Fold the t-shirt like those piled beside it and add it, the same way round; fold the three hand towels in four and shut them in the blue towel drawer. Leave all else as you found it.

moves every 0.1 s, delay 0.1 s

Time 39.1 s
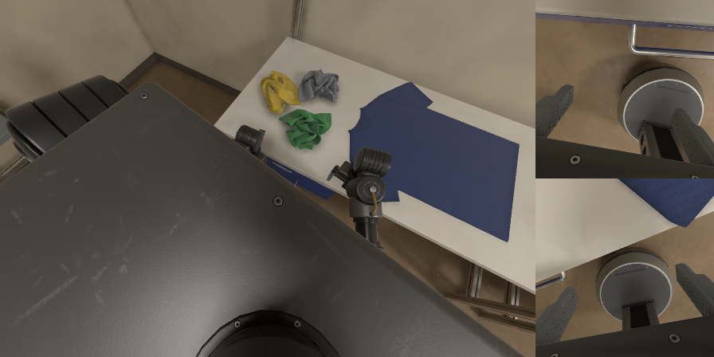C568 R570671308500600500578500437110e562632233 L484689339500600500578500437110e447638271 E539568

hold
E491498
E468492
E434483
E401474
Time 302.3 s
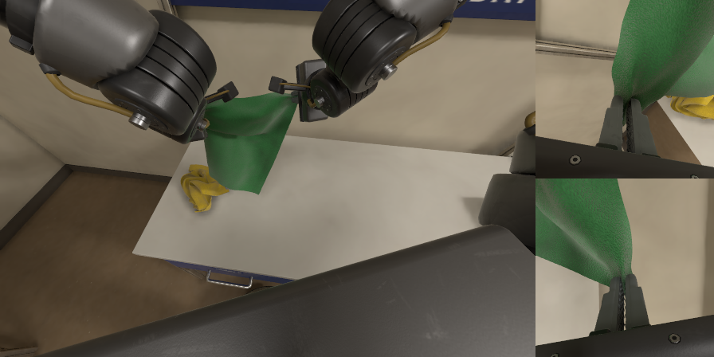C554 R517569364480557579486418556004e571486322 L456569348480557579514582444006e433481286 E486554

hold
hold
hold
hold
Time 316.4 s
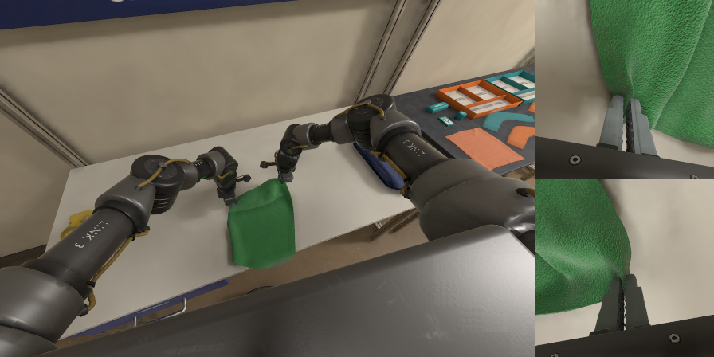C554 R514680378494597525476474594004e562573343 L460691352501600500525500403006e438585306 E486554

hold
L499501500
R500500500
hold
hold
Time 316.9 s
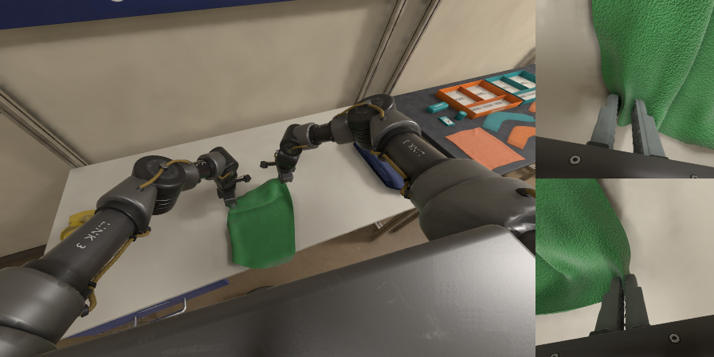C554 R514680378494597525476474594004e562573343 L460692351500600500525500403017e439585306 E486554

hold
L500494500
L501488499500500500523
L502488495
L502492489500500500540e481495502
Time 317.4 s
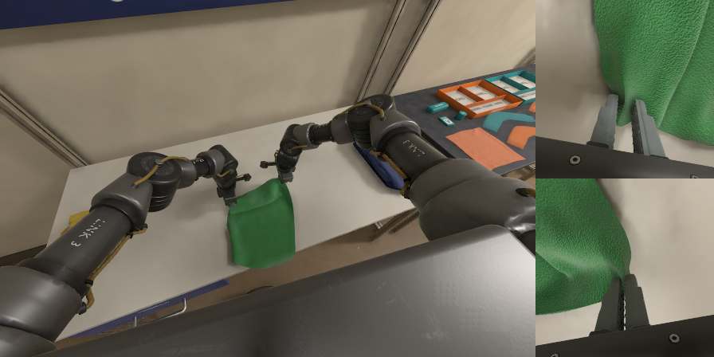C554 R514680378494597525476474594004e562573343 L460689351500600500525500403017e437584307 E486554

L503497486500500500539
L503500487
L502507491
L501511496
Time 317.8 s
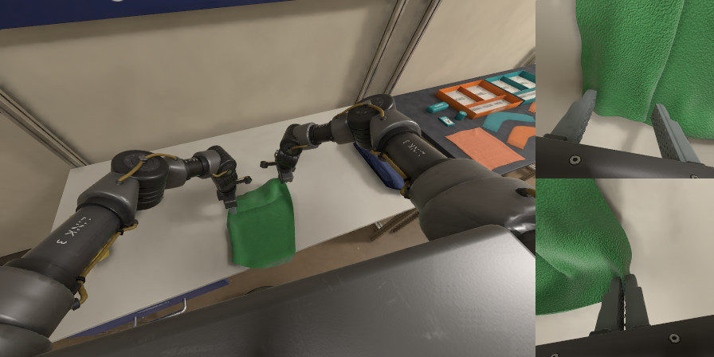C554 R514680378494597525476474594004e562573343 L461688346500600500524500403063e431582307 E486554

L501513499
L501512500
L500510500
L499507499
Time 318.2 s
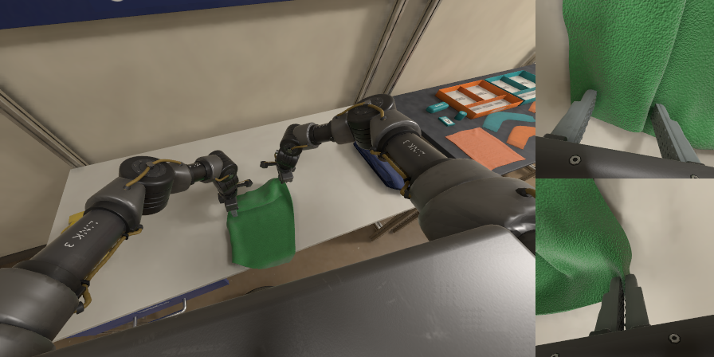C554 R514680378494597525476474594004e562573343 L461693346500600500525500403062e433586306 E486554

L499506499
hold
hold
hold
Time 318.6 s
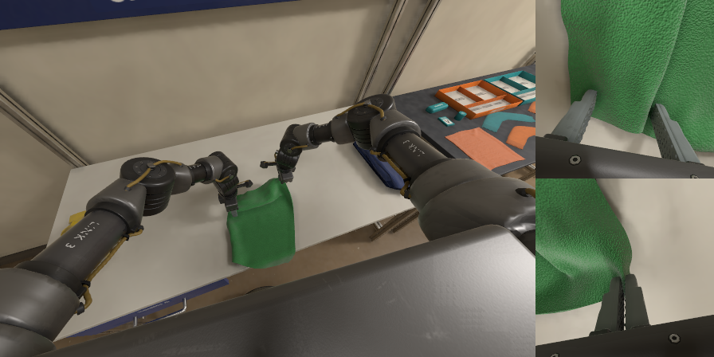C554 R514680379494597525476474594004e562573343 L461693347500600501524501403062e433586306 E486554

hold
L499506499495500499500
L499505499493500498500
hold
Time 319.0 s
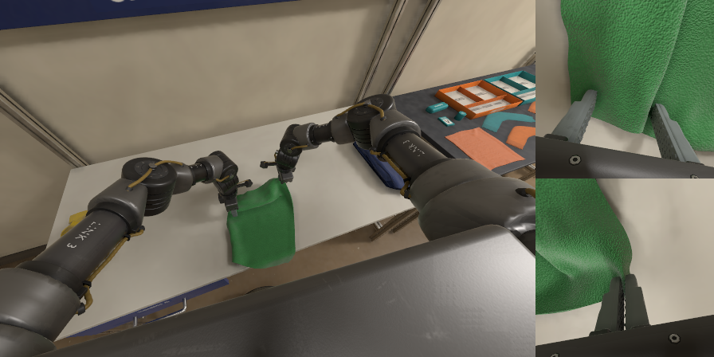C554 R514679379494597525476474594004e562573344 L461693347500600499524499403062e434586306 E486554

L499505499496500499508
L499506501
L499506502498500500516
L498506503
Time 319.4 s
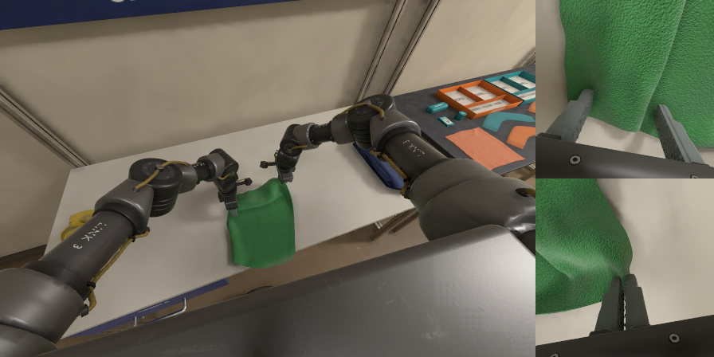C554 R514679379494597525476474594004e562573344 L461692347501600496524496403075e438587306 E486554

L497506503499500500509
L497506504
L496506503499500500509
L497506503
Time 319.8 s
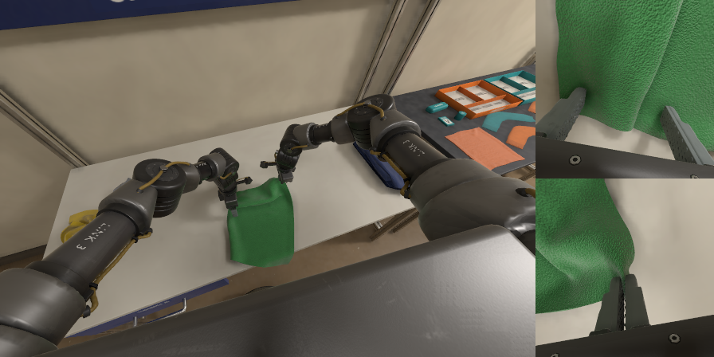C554 R514679379493597525476474594004e562573344 L461693349501600497524497403091e439587306 E486554

L496506503498500500509
L497506503
L497506502498500500509
L497506502
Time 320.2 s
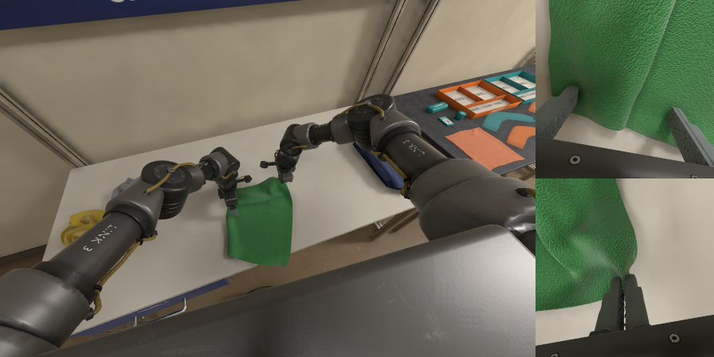C554 R514679379493597525476474594004e562573344 L460693352501600498524498403107e442588306 E486554

L497506501
hold
hold
hold
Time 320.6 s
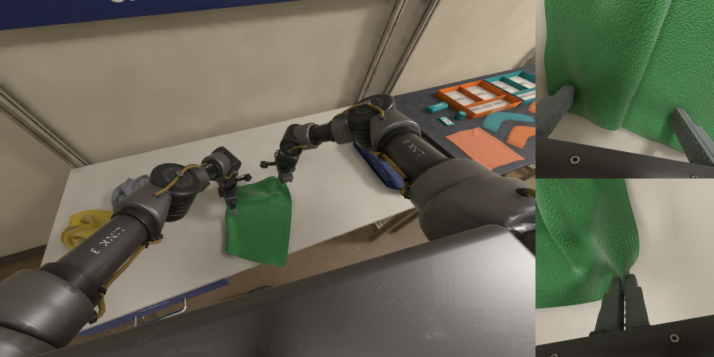C554 R514679379493597525476474594004e562573344 L460693353500600499524499403109e446589305 E486554

hold
R500501500 L498504492497499499496
R501501499 L499502489497499499490
R502500497 L500502487
R502498495 L501502486497501500490
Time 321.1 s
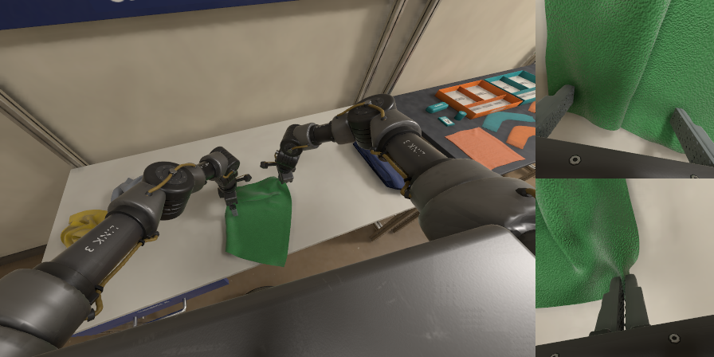C554 R514680378493597525476474594004e562573343 L460693352501600499525499403102e442588305 E486554

R503497492 L502503485
R504497491 L502503485497500499496
R505498491 L502503487
R505499492 L501503489498500499493
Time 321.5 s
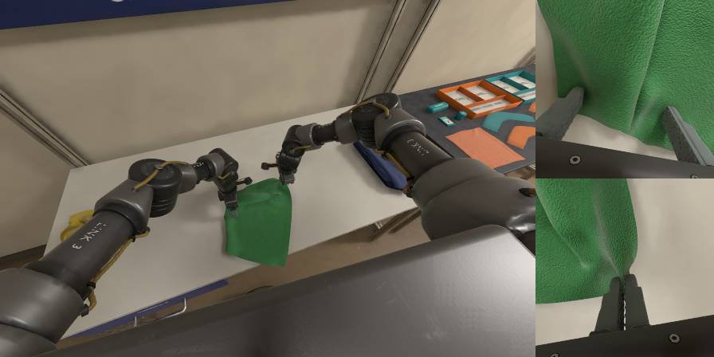C554 R515679375493597525476474594004e565572343 L461692348500600499525498403089e437587306 E486554

R504499492 L501503489498500500500
R504498491 L502503488498500500496
R504497491 L502503488
R504498492 L502503488498500500493
